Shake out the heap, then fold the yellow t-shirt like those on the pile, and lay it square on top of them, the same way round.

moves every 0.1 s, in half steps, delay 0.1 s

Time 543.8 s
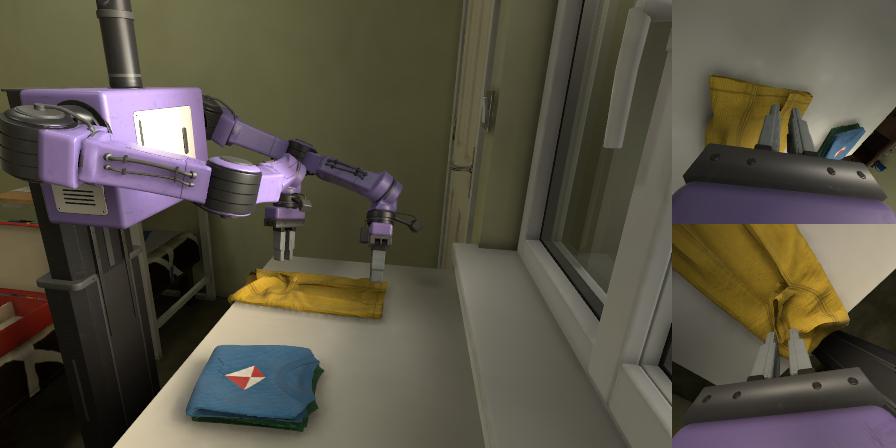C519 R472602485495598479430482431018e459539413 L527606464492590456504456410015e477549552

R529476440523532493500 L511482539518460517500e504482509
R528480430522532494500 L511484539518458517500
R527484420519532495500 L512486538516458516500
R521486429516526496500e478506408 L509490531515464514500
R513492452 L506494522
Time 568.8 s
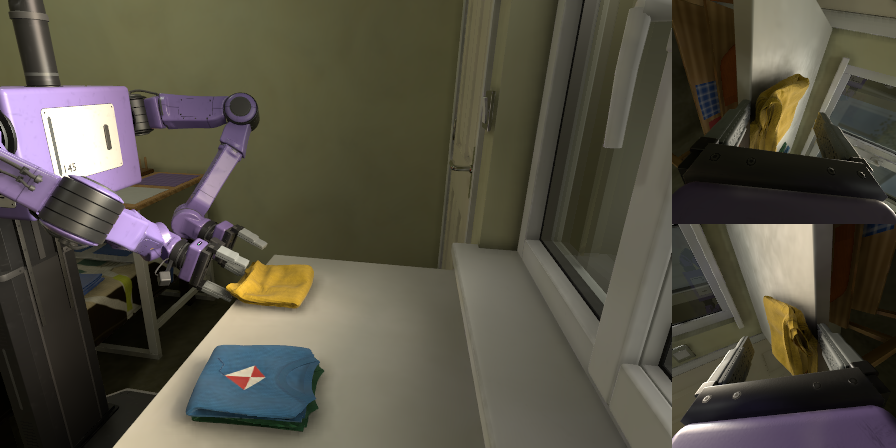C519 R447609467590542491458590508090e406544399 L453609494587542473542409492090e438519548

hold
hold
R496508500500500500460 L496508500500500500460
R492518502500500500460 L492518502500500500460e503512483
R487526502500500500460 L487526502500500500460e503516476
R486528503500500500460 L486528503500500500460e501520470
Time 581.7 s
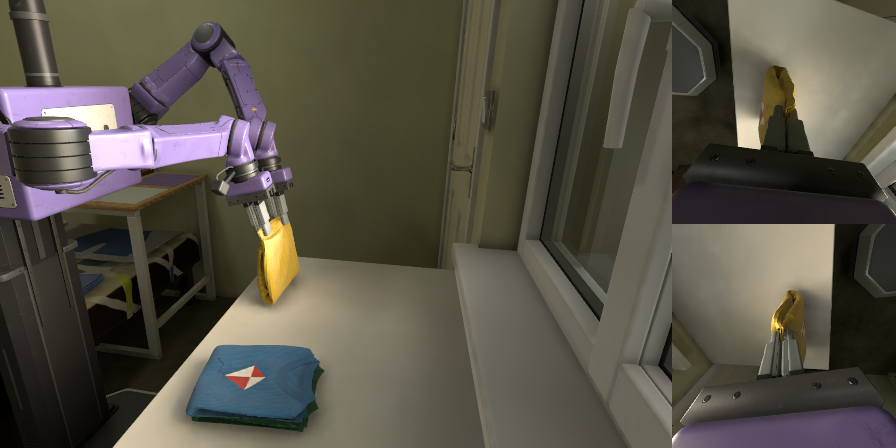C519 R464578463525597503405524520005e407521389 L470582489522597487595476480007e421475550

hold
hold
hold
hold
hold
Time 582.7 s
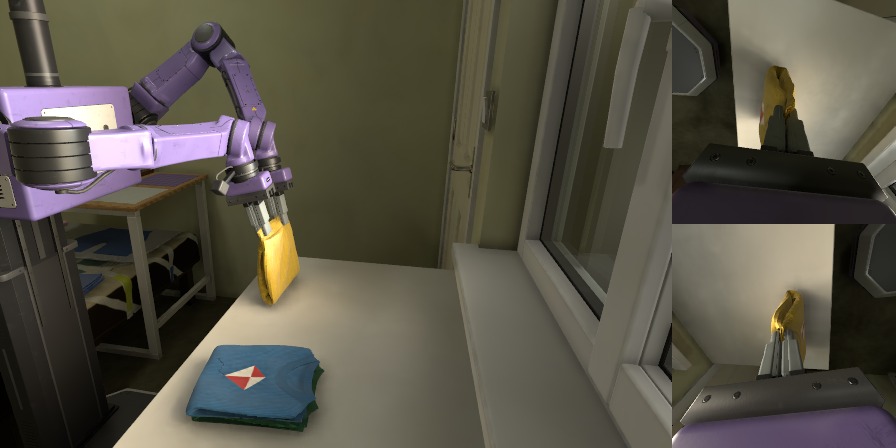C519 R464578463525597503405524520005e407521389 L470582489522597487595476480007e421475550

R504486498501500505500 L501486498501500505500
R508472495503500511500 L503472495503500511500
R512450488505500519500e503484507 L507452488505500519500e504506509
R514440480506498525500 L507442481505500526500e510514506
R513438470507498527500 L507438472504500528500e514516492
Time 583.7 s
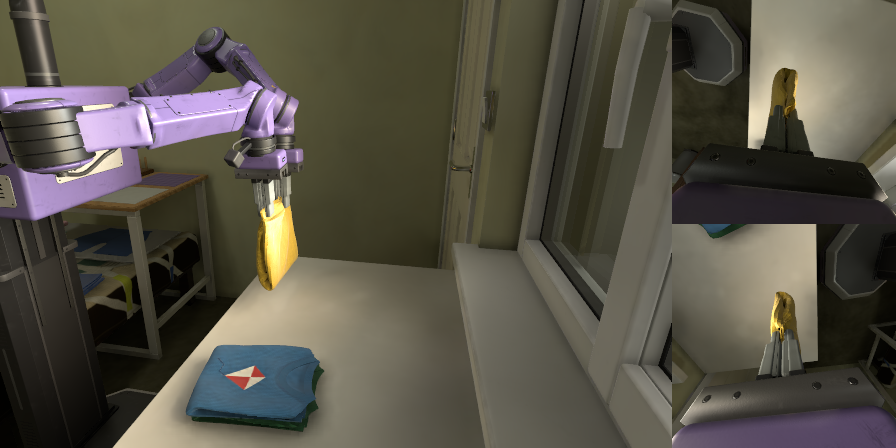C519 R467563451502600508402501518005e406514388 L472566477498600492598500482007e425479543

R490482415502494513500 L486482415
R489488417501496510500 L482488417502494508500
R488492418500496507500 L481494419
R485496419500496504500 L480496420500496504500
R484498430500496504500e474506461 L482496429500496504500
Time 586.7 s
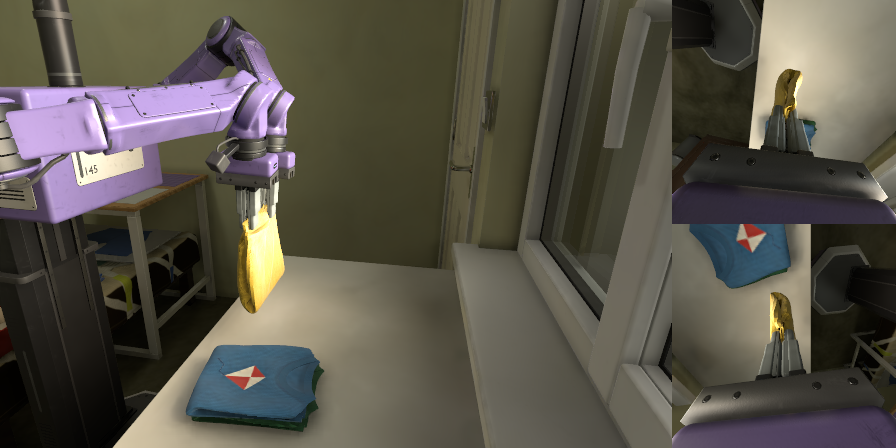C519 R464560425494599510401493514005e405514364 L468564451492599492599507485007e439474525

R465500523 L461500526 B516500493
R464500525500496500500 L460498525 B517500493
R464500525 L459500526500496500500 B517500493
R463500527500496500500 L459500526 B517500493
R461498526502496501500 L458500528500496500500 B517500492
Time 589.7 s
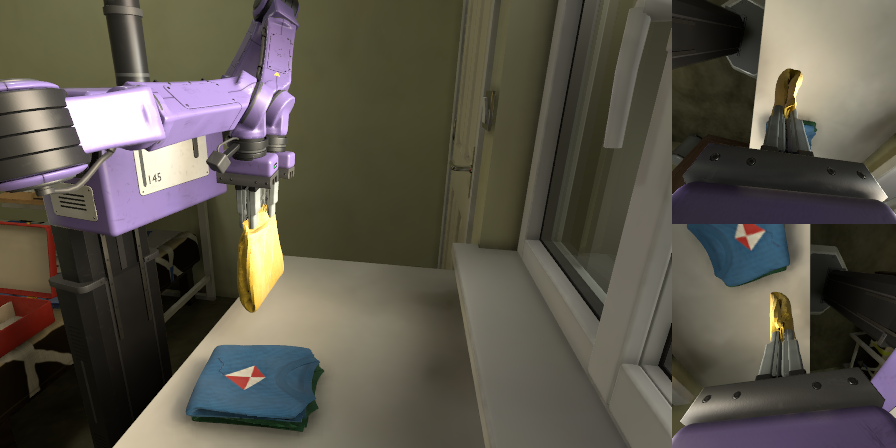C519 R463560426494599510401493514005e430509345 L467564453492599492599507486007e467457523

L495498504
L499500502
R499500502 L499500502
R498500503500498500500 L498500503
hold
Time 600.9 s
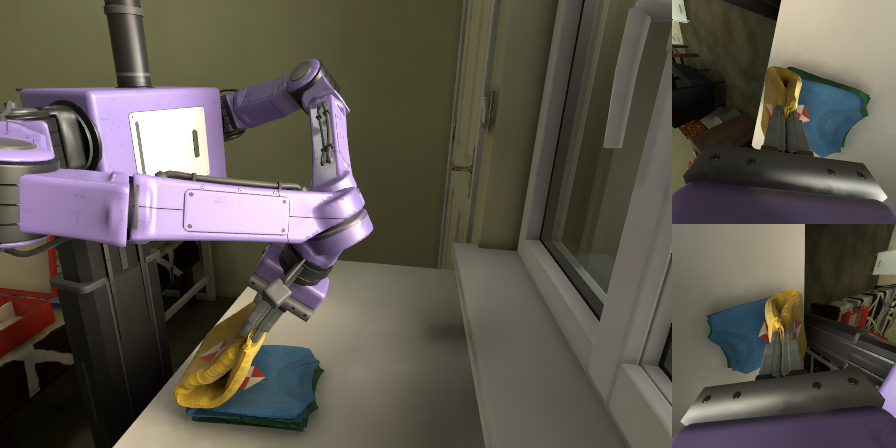C519 R472583375445582513418444506005e426522341 L472586402444582495583556495007e491502478

R531530500500498512500e544524531 L527528498500500512500
R533538499501500514500e546528537 L531534500501500514500
R533542499501500514500 L531538500501500514500
R532542498501500514500 L529538499501500514500
R529544499502500513500 L526540499501500514500
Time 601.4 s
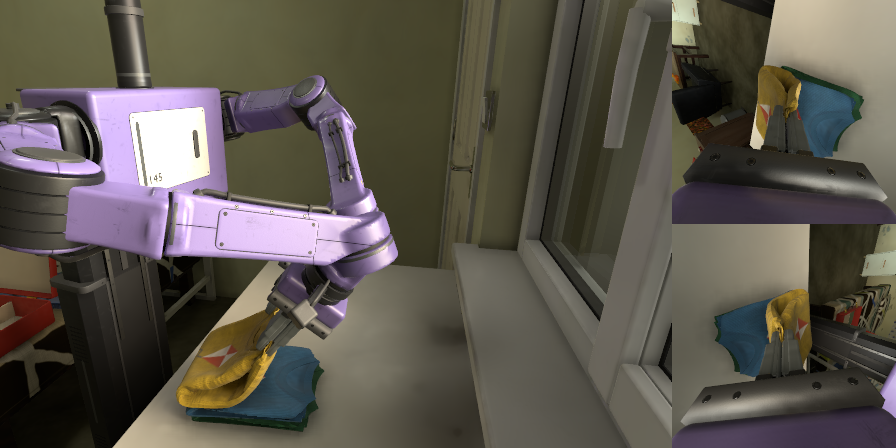C519 R478590375438577513423437505005e435526348 L477592402437577496578563495007e492512476

R527546498500500512500 L524540498501500514500
R526546499500500512500 L524542498502500513500
R524548498500500512500 L522542499500500512500
R523548500500500512500 L520542498500500512500
R519542500501500510500 L517538499500500512500
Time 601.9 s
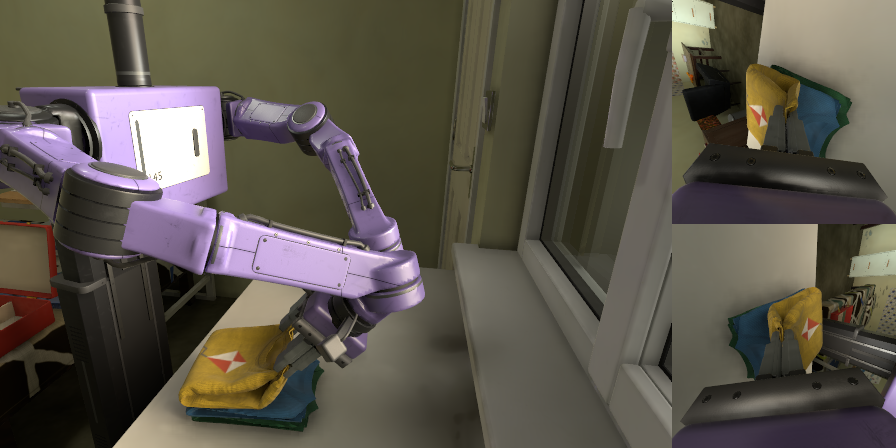C519 R484599374431571514429430505005e444532359 L482600401430571496571570495007e490526472

R514534499499498509500 L512532500
hold
R503510499 L502510501501500503500
hold
hold
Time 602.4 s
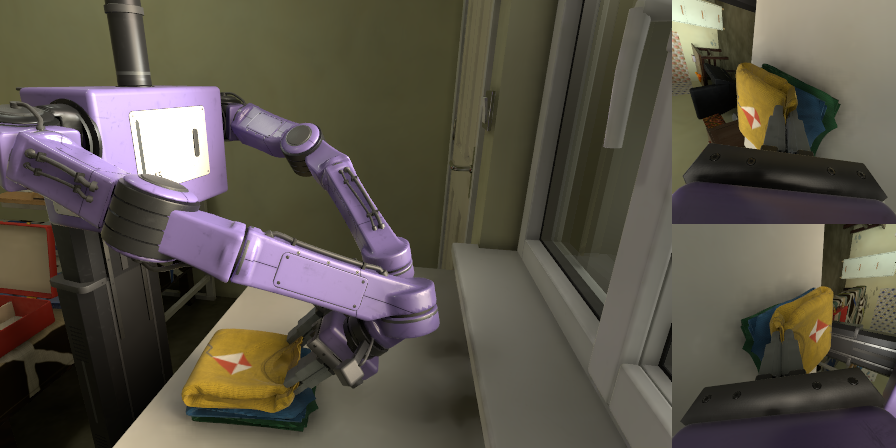C519 R486604374428568513432427504005e448536366 L484605401427568496568573495007e487533470

hold
hold
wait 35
R502504501e506498506 L502504501
R505510503e508500514 L505508503
R507514504e509500520 L507512504
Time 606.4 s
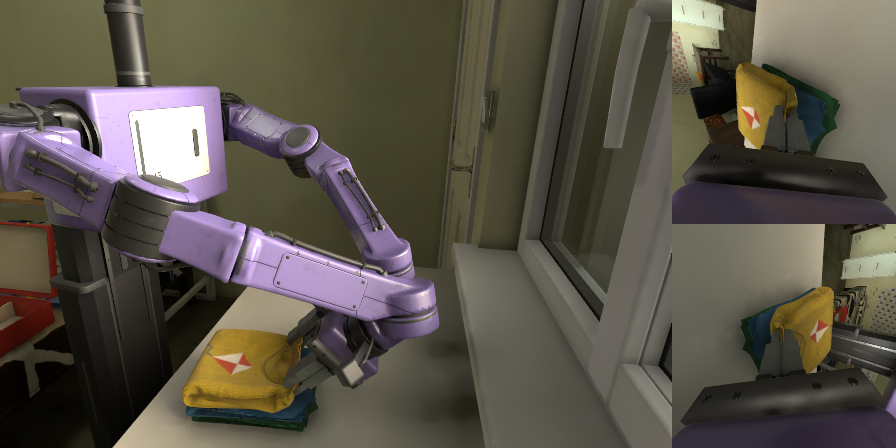C519 R486605374428568513432427504005e448536366 L484605401427568496568573495007e487534470

R509514505 L507512504
hold
R503506502 L502506504
hold
hold
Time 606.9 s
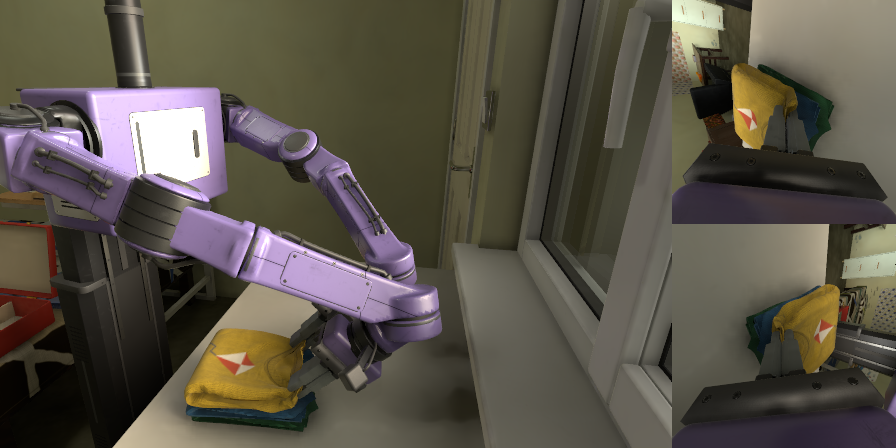C519 R487607375428568513432427504005e450537369 L485607402427568496568573495007e486536469

hold
R500500500500500500517 L500500500500500500515
hold
hold
hold
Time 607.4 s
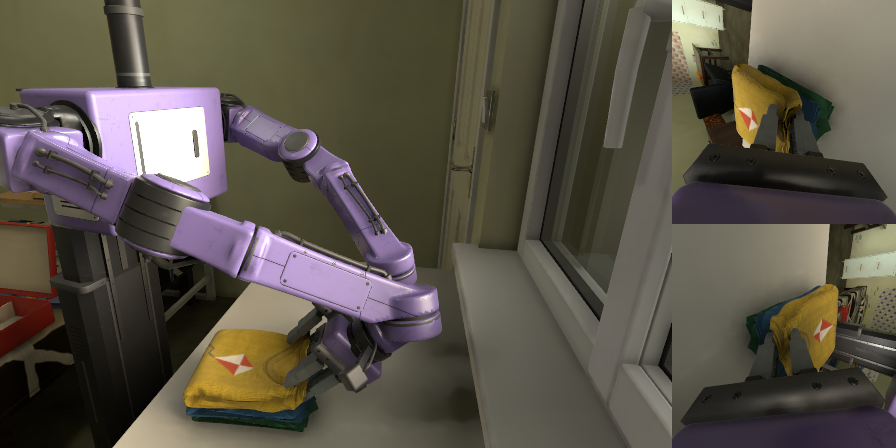C519 R487607375428568513432427504022e450537369 L485607402427568496568573495022e486536469

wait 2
L500500500
R506498501501500498500 L505498499499500497500
R514498499500500496500 L513496498500500496500
R523494500500500493500 L524494498500500493500
R530490497499500490500 L532490498499500490500
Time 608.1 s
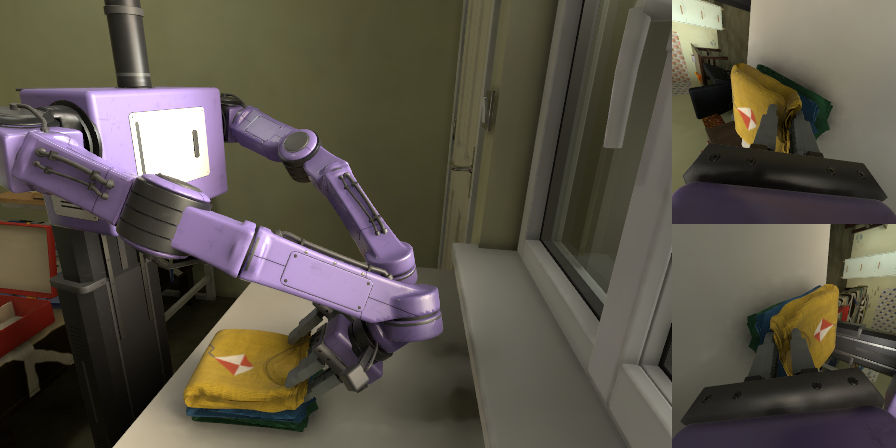C519 R489607375429569513431428504022e450537371 L487607402428569496569572495022e486536469

R534484497499500486500 L536486498499500486500
R537480497499500483500 L536480498499500483500
R533476496498500480500 L533476496498500480500
R527472498499500478500 L527472498499500478500
R519470500499500478500 L520468498499500478500
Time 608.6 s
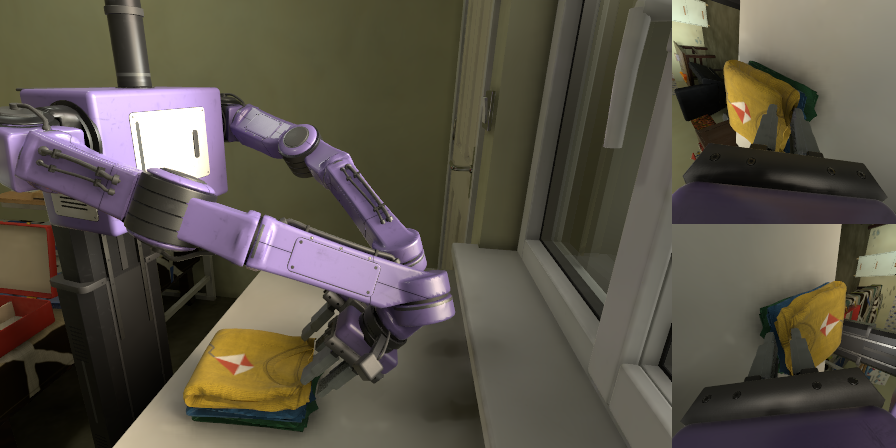C519 R495604374435575513425434505022e451535371 L493604401434575496575566495022e487532469

R512466500498500480500 L512466500498500480500
R507464500500500481500 L507464500498500480500
R504462500500500481500 L506462501499500483500
R504466500500500484500 L504466500499500486500
R503472499500500488500 L503472502500500488500
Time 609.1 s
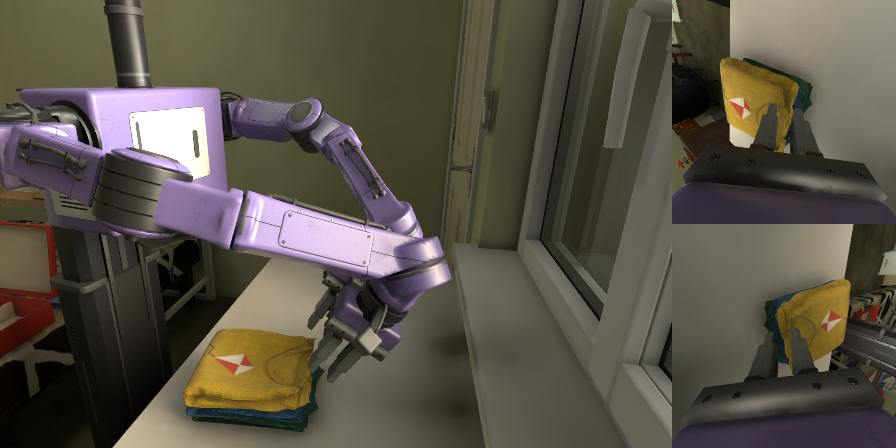C519 R497597374447584512416446505022e446525360 L496597401446584495584554494022e491517473

R502482501500502493500 L502482501500500493500e504476512
hold
hold
R500500500500500500500
R500500500
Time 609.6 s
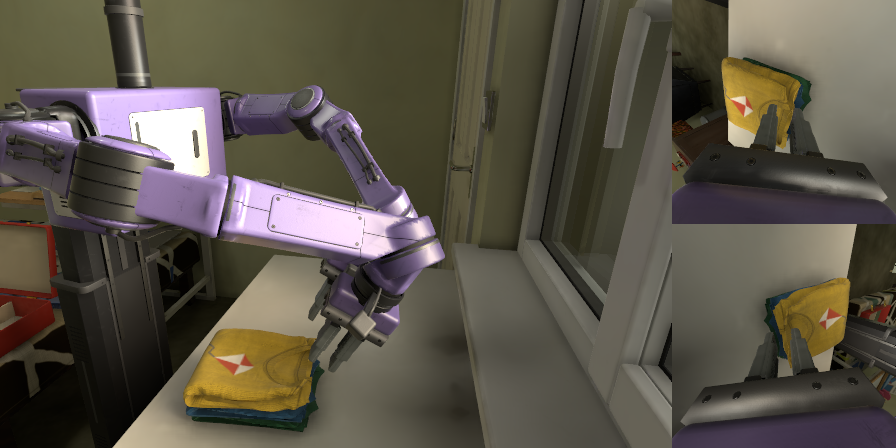C519 R498594374451586512414450506022e445523358 L496594401450586495586550494022e491514474

hold
hold
Le508514510
Le515528521
Le520540528
L500500500e520544526
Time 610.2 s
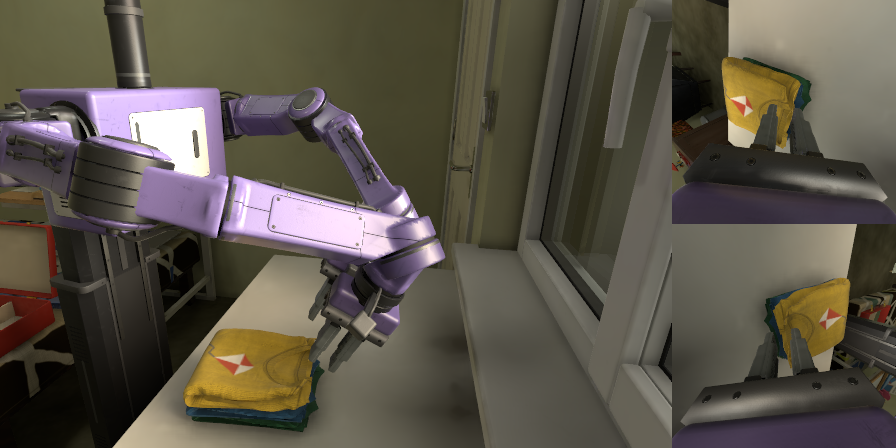C519 R498594374451586512414450506022e445523358 L496594401449586495586550494022e493517476

Re502500501 L500500500e515548525
Le512552523
R500498500500500500478 L500500500500500500478e508556521
R491498499499500497500 L497498501499500497500e508544521
R479496499500500493500 L487494502500500493500
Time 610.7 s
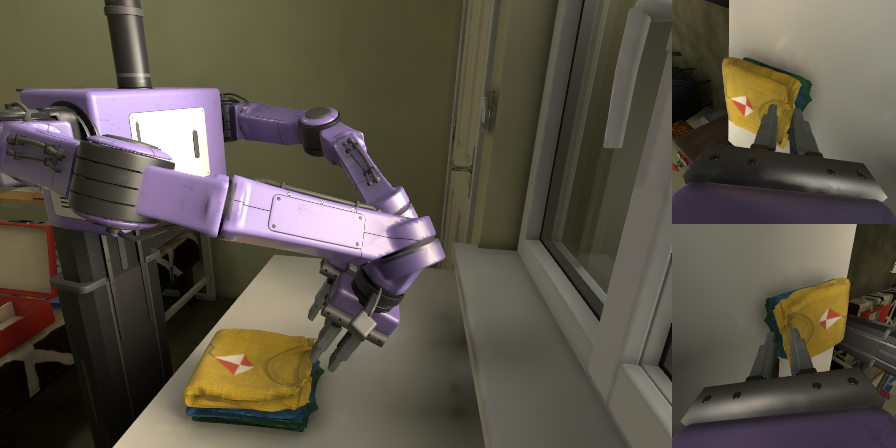C519 R498594374451586512414450506000e444523358 L496594401449586495586550494000e496527481

R461492500500500488500 L473490502498500487500
R443486501499500483500e429484425 L454484503499500483500
R429486502499500478500 L443484506499500478500
R421488504498500476500 L434486505498500476500
R418492505498500476500 L431490506498500476500e509462517
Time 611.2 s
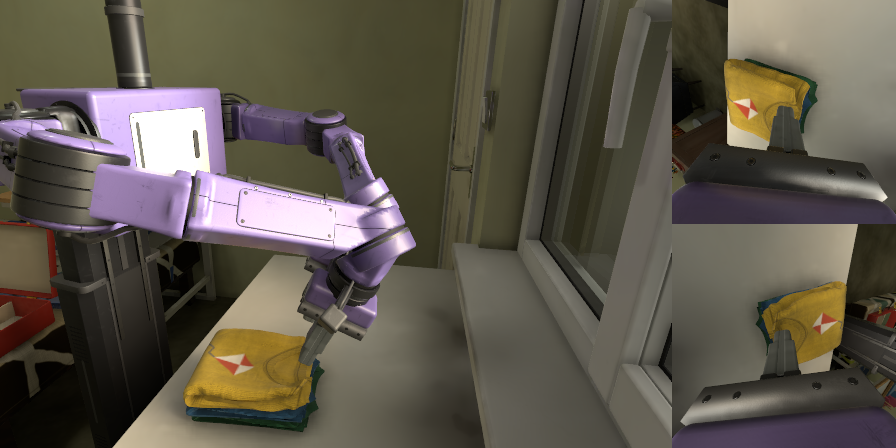C519 R489592374460591511409459506000e431520344 L489592402459591494591541494000e499522486

R417494506500500477500 L429496506498500476500
R417500506499500478500 L426500507497500477500
R414504507499500478500 L419504507499500478500
R413508506499500478500 L414506507498500480500
R413510506499500478500 L412510508499500478500e486466477
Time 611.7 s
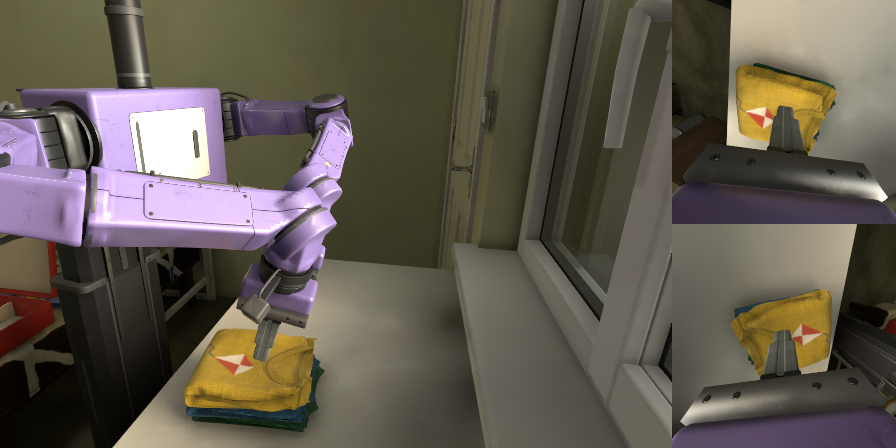C519 R472592375475596510404475507000e410519333 L474591403474596493597525494000e498514486

R417514506501500479500 L416514508499500478500
R423516508500500481500 L421518507499500478500
R430528507500500481500 L430528505498500480500
R438542507499500483500 L439544505499500483500
R452560506499500486500 L451560504498500487500e477510461
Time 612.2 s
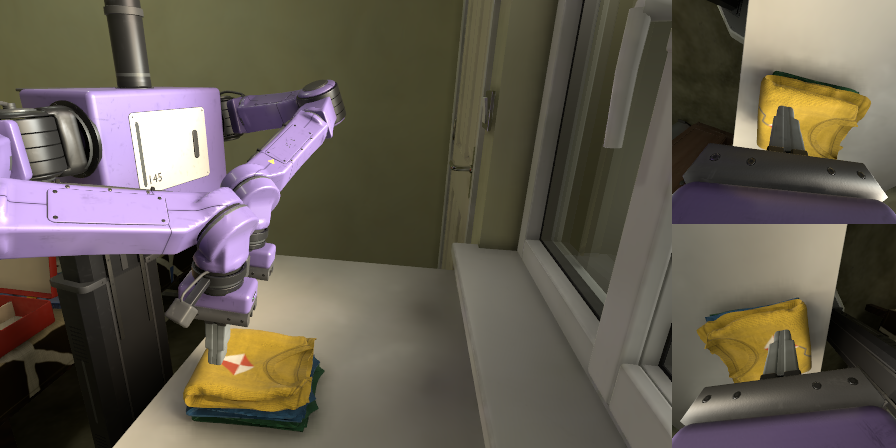C519 R457595376490599510401489507000e391521329 L458595404489599492599511494000e494509479

R467572504499500490500 L467572504499500490500e483528466
R483572501e490524501 L482572503
R493564500e503524502 L493564500
R497546501 L497546501
hold
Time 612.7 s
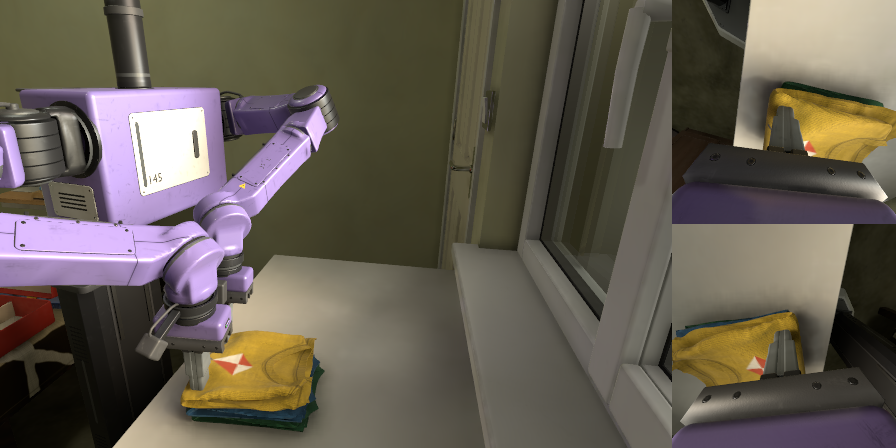C519 R451608377495599509400494507000e387526329 L453608404494599492600505494000e491515474

hold
hold
R509514496
hold
hold
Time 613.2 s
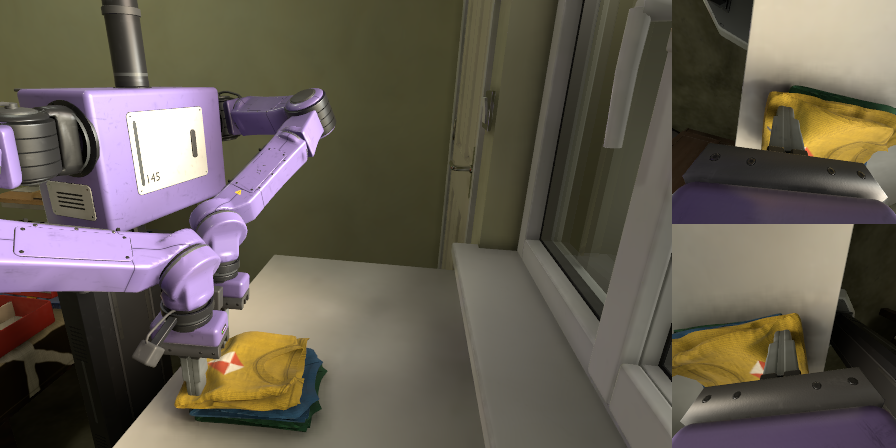C519 R450609377495600509400495507000e387526329 L452609404494599491600505494000e491515474

R504498498 L507498500
R504480498 L505482499
R504452498 L507460500
R503434499 L504438500
R502422501 L501424503e504456516
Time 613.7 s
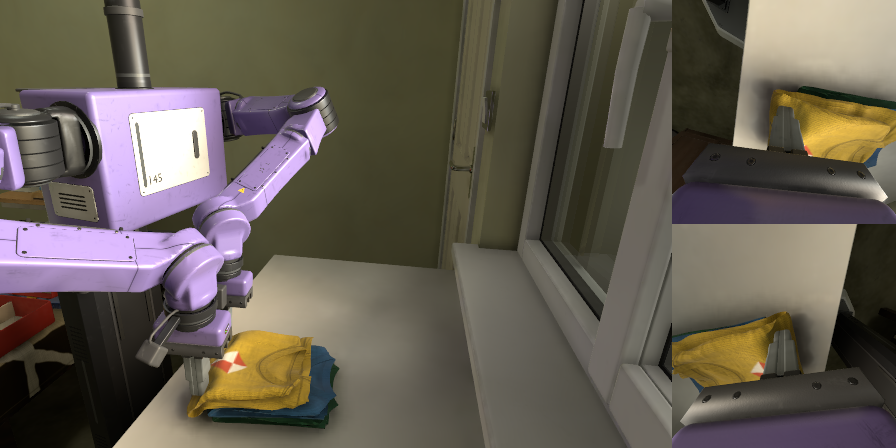C519 R451606376495599509400494507000e386525329 L453606404494599492600505494000e491511475

R501420498 L501418505e506456522
R505420491 L508420507e508460526
R510422487 L513422510
R511434486 L514432511
R509446489 L510446511
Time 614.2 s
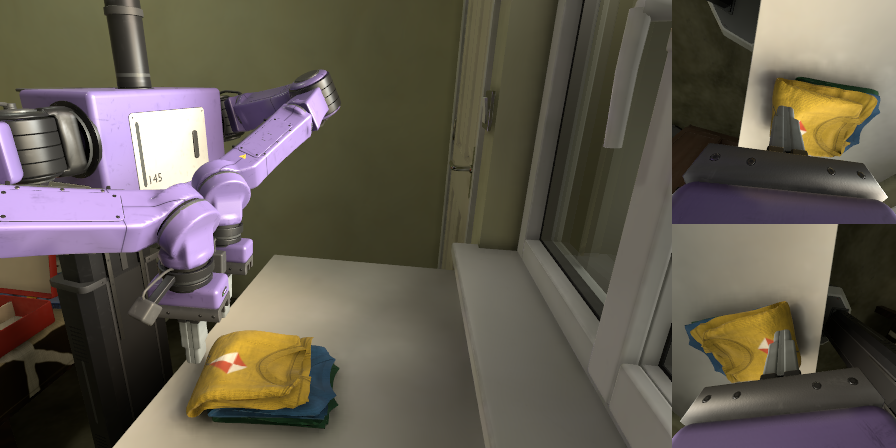C519 R452592376495599509400495507000e383521329 L454592405494599491600505494000e492504479

R506466494 L507466509
hold
hold
hold
hold
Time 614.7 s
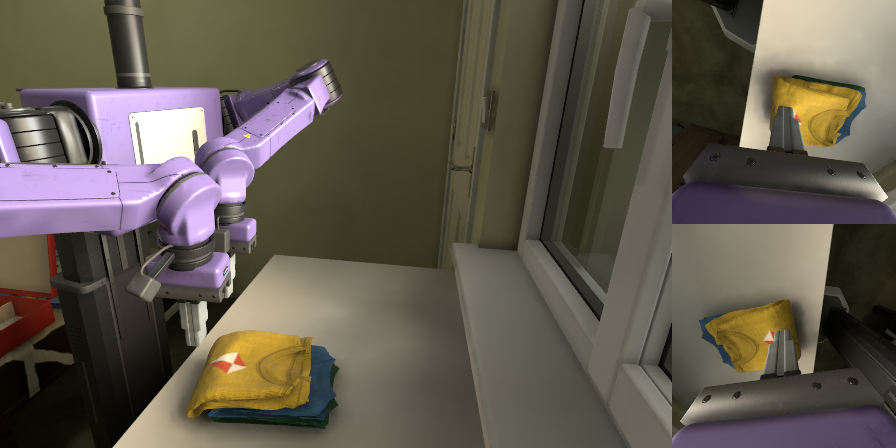C519 R453585374495599509400494507000e383519329 L455585406494599492600505494000e493500482

R500500500
R503500499500500500534 L502500501500500500534
R516502500501500503500 L514502499501500503500
R531502502501500505500 L532504498501500505500
R556506503501500510500 L556506496501500510500e524532526
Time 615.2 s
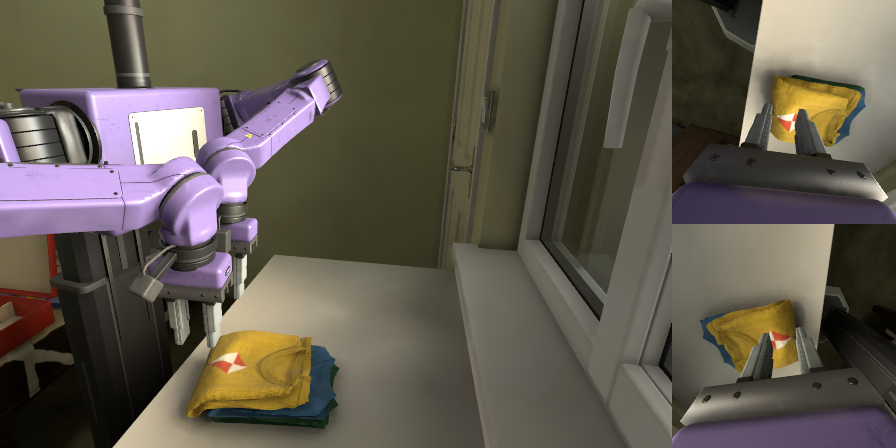C519 R455585374494599509400493507034e385519329 L457585406493599492600506494034e493501482

R577510504501500514500e599494506 L576510494501500514500
R589514504501500517500e617500514 L587514494501500517500
R593516504500500519500 L592518494500500519500
R591518503502500520500 L592520494501500522500
R588522501501500522500 L589524495500500523500
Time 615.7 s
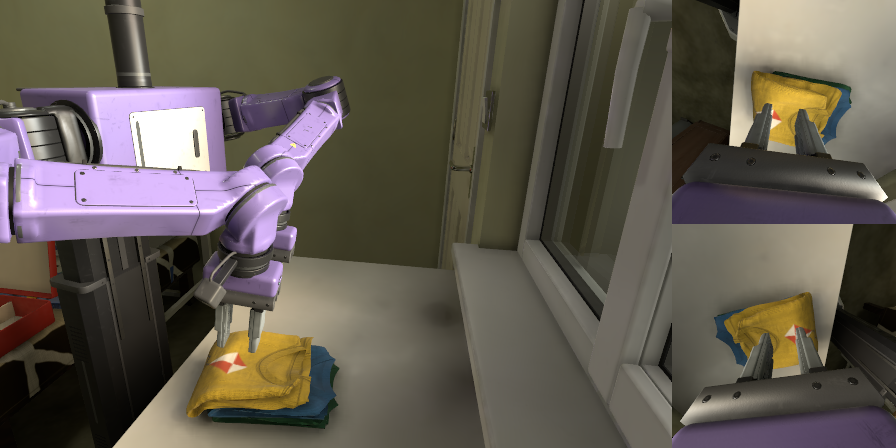C519 R471587375482598510402481507034e407518332 L473587405482598493598518494034e499510488

R584526499502500524500 L586528496502500527500e511564513
R584532496501500529500 L585532495501500529500
R584538496502500532500 L583536494502500532500
R580540494502500532500 L580540494502500532500
R568536496502500527500 L568538496501500529500
